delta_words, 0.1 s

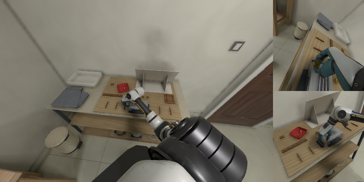R -89 681 482, 1 100 -1, -94 1 34, 15, tips 13 32 124, 25 62 126, 7 62 124, -10 40 62, -21 39 56. Base. Head -39 45. Camera 760, 0 71 70, 100 0 0

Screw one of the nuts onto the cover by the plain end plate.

R left 1 near 1 cw 28 close 14t506527488i497484493m499487494r500500497l500500499 B500500500
